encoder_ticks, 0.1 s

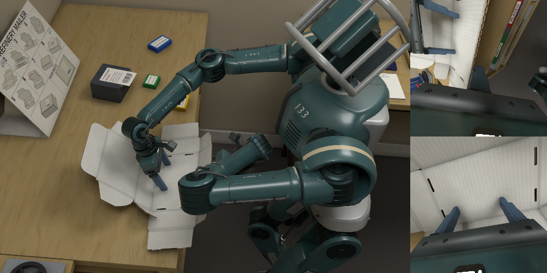R joints 81 3 -103 53 -73 89 -133, 472 -14 883, -38 -1 -93, -2 100 0, 90. L joints 83 9 -116 130 -144 99 40, 331 23 909, 62 3 -78, -78 -4 -62, 0. Torso joints 434. Base. Camera 319 939 2050, 2 -70 -72, -100 -7 3
2968,2078,880,2648,1222,3062,539,90,2989,2153,723,3523,413,3172,2507,0,434,0,0,2048

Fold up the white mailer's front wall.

2952,2074,873,2638,1214,3046,531,90,3037,2123,670,3508,378,3171,2552,0,432,0,0,2048
